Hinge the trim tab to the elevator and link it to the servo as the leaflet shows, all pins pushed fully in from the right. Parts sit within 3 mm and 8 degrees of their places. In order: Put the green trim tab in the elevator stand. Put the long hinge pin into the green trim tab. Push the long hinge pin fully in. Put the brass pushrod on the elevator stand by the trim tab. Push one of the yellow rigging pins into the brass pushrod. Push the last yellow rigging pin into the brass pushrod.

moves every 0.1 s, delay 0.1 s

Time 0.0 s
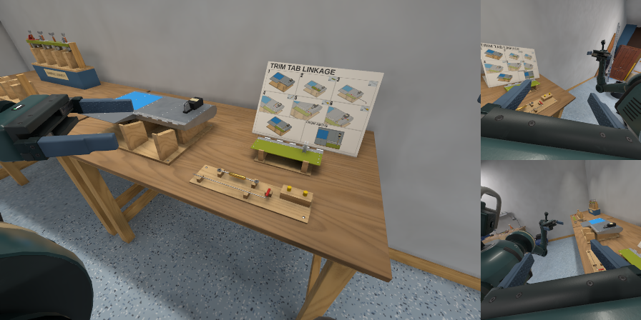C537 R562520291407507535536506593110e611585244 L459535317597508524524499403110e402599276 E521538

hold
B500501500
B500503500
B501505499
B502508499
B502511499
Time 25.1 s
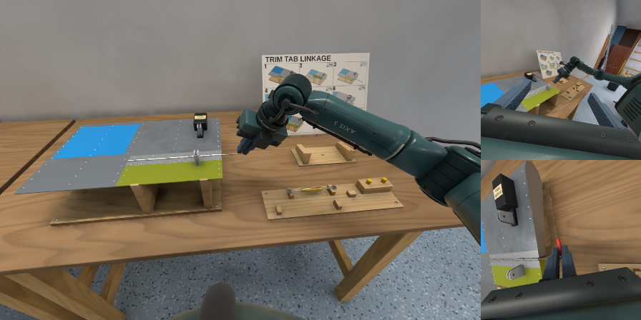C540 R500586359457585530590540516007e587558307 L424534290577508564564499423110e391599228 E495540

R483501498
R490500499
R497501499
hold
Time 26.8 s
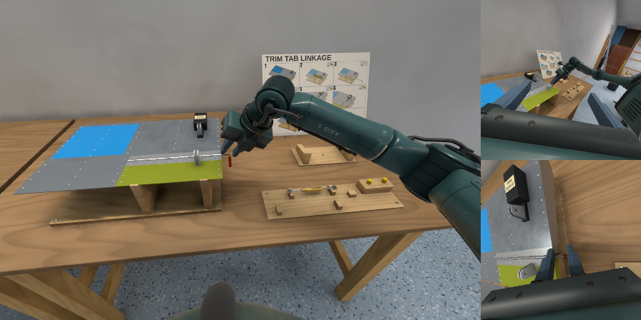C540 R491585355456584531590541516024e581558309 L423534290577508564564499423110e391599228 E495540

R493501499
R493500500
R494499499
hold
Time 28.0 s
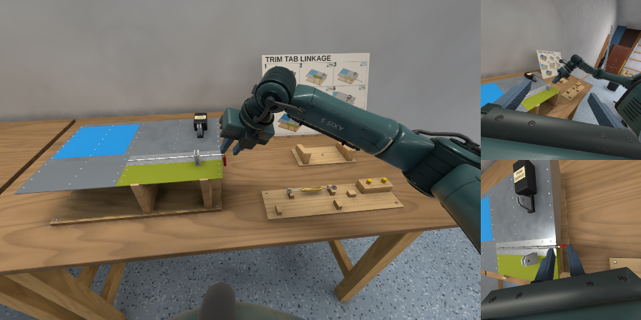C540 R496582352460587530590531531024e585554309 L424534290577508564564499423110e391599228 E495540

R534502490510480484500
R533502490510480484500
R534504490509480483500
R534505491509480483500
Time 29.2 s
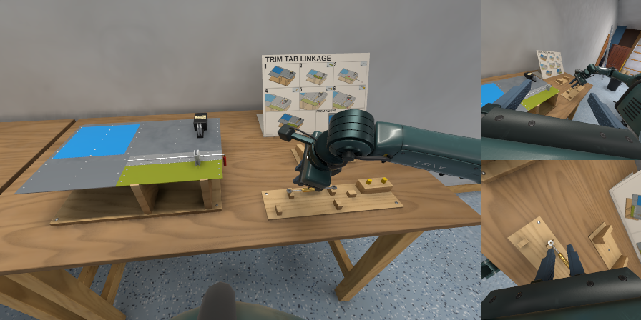C540 R539593340491587548523455586024e613548290 L423534290577508564564499423110e391599228 E495540

R529516492508483486500
R522512494506486489500
R514507496504491493500
R507504498502496496500
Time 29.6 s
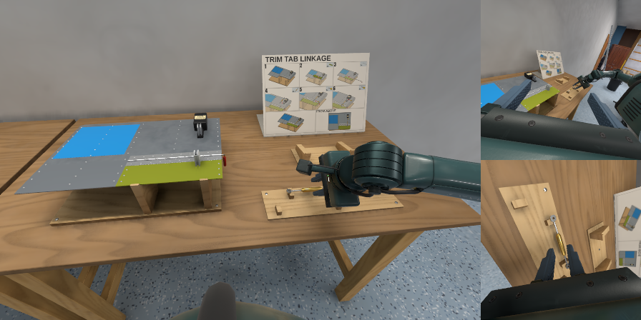C540 R550599337494582556492443582024e623548277 L423534290577508564564499423110e391599228 E495540

hold
R500500500500500500500
hold
R500501501
R500507506
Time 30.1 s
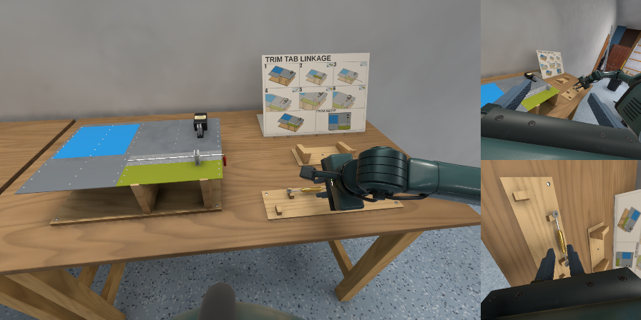C540 R551599337494582557490443582024e623548277 L424534290577508564564499423110e391599228 E495540

R499512510
R499514512
R498514512
R499513510
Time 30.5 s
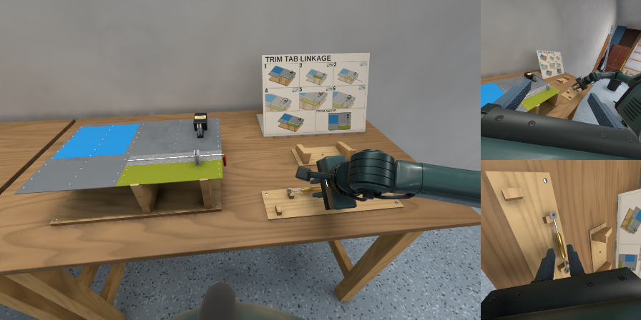C540 R550605342494582557490443582024e621551279 L424534290577508564564499423110e391599228 E495540

R499511507
R500506504
hold
hold
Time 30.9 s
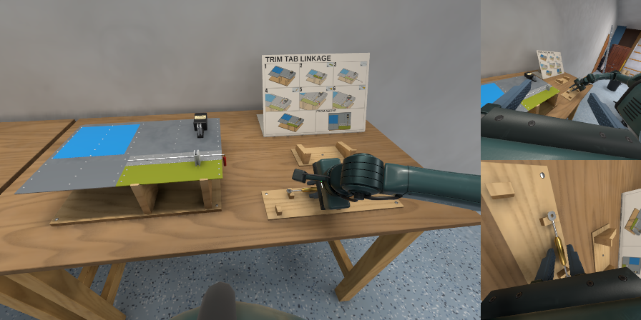C540 R550608344494582557490443582024e620552280 L424534290577508564564499423110e391599228 E495540

R500500500500500500476
hold
hold
hold
hold
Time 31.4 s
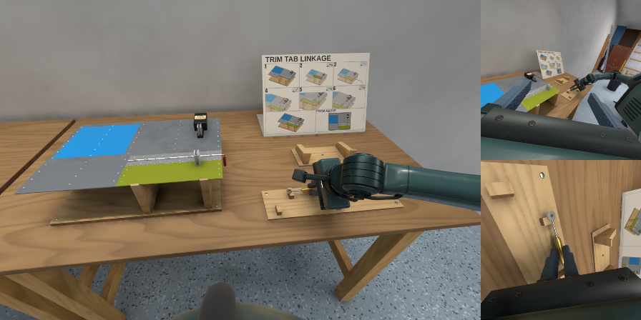C540 R550608344494582557490443582011e620552280 L424534290577508564564499423110e391599228 E495540

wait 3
R499490500
R498479500499501501500e501488502
R493467501496504503500e497486508
R485461503492507506500e489486517
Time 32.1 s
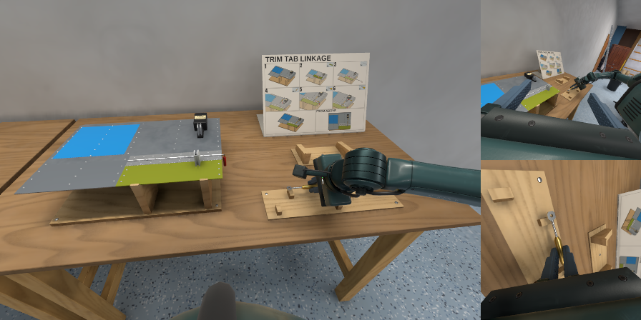C540 R550604344494582556491443582011e620550281 L424534290577508564564499423110e391599228 E495540

R474467505487512511500
R465474507483516514500
R462478507481517515500
R461478507481516515500
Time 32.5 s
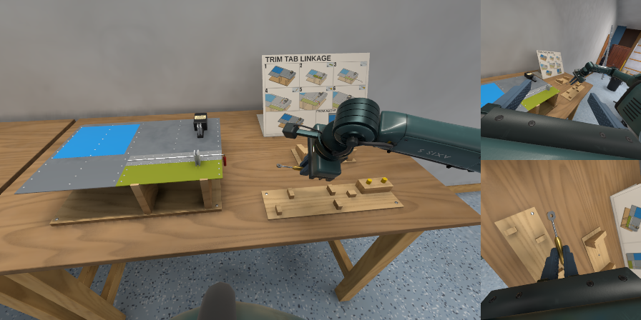C540 R537588346488592539518464591011e609545295 L424534290577508564564499423110e391598228 E495540

R461478507481516515500
R461479508481517516500
R461481508482517516500
R461482508482517515500
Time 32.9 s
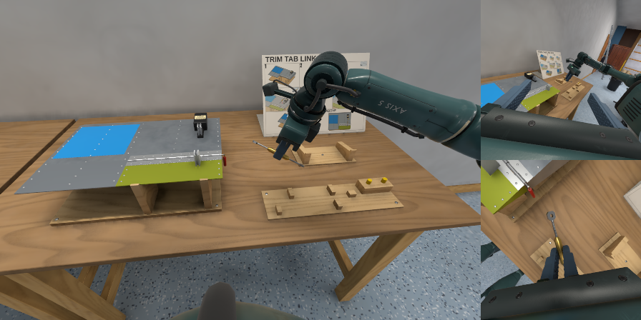C540 R522580349476595518543494590011e599544303 L424534290577508564564499423110e391598228 E495540

R461485509482517515500
R461488509482517515500
R461491509482517515500
R461492509482518516500
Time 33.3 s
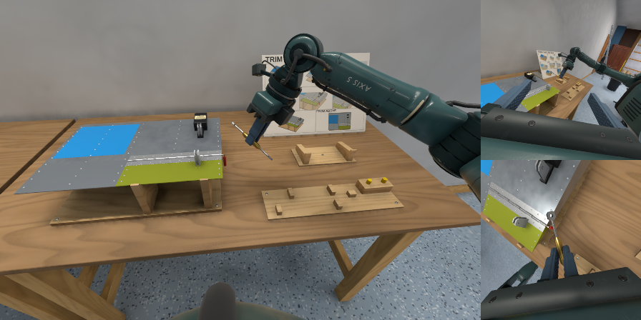C540 R503573354454589498564534569011e583545311 L424534290577508564564499423110e391598228 E495540

R460494510481518516500
R460494511481517516500
R460494511482517515500
R463495511483517515500
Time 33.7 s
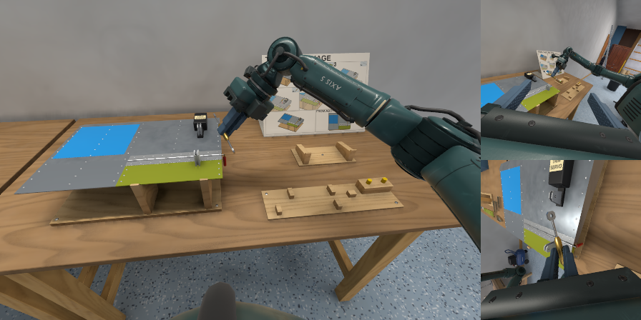C540 R485570358433573490566566536011e572550313 L424534290577508564564499423110e391598228 E495540

R468497510484515513500
R474501508487512511500
R485508505493507506500
R495513502
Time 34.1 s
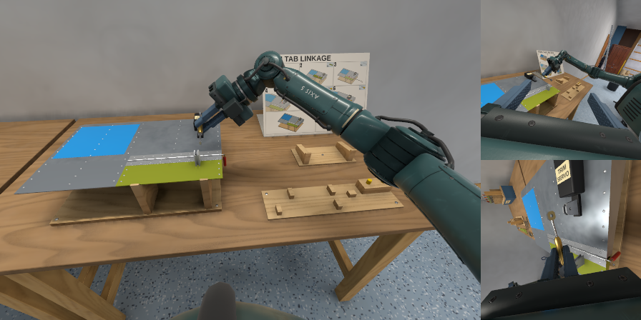C540 R472570362419558490558581507011e566555314 L424534290577508564564499423110e391598228 E495540

R499510500
R500503500
R501500500500500500500
hold
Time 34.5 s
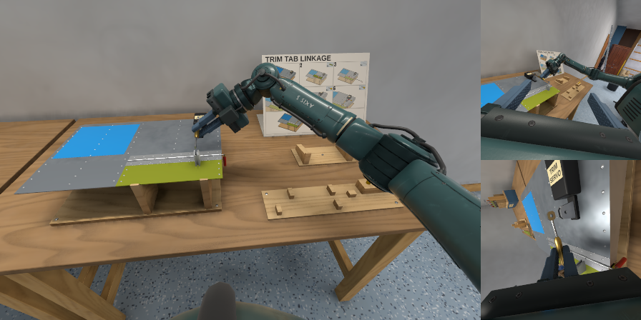C540 R471573363419558491557582506011e565556313 L424534290577508564564499423110e391598228 E495540

R500500500
R500502500
R500505499500500499500
R501506499
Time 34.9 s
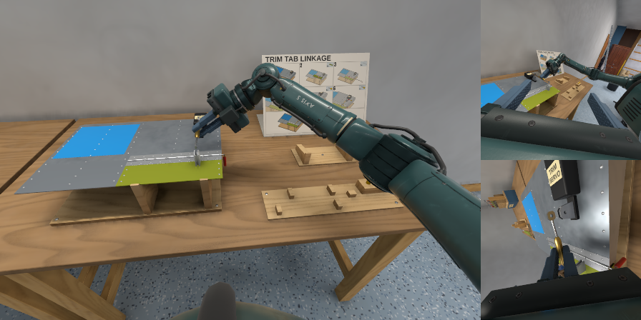C540 R471574363419558491558582505011e566556313 L424534290577508564564499423110e391598228 E495540

R501505500
R499504500
R498502500
R498503500
